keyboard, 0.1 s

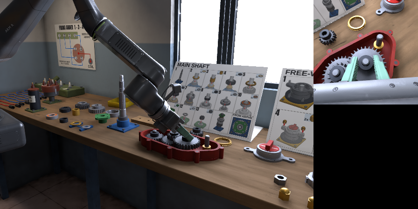R 98 308 758, 66 70 26, 36 0 -93, 32. Base. Camera 372, 0 26 97, 100 0 0

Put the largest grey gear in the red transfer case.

> z14
